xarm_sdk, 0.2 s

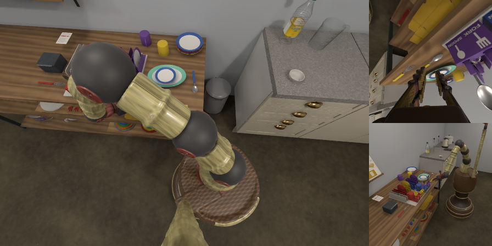R 568 190 92, 40 -67 -63, 92 33 23, 26. Base. Camera 30 170 833, 36 -18 -92, -44 -90 1
arm.set_servo_cartesian([568.2, 189.7, 91.7, 159.8, 47.8, 94.4])
arm.set_gripper_position(167)
base.move(0.0, 0.0, 0.0)

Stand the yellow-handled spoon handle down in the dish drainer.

arm.set_servo_cartesian([569.6, 172.6, 86.8, 162.7, 40.0, 90.3])
base.move(0.0, -0.2, 0.0)
